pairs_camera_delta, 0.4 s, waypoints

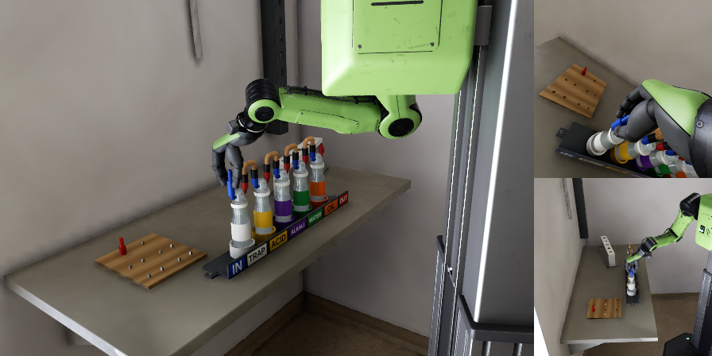R -82 7 1076, 5 93 37, -70 -23 67, 16, tips 15 32 125, 23 61 125, 6 64 125, -10 43 56. Base. Camera 1344, -4 -94 -33

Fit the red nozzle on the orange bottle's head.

position x=+0 y=-10 z=-3 rotation rx=-0.4 ry=+2.9 rz=+1.0 grip=+8 thumb thumb_x=+0 thumb_y=-4 thumb_z=+0 index index_x=+0 index_y=+5 index_z=+1 middle middle_x=+0 middle_y=+2 middle_z=+0 ring ring_x=+0 ring_y=-2 ring_z=+9 | base forward=+0 left=+0 turn_left=+0.0
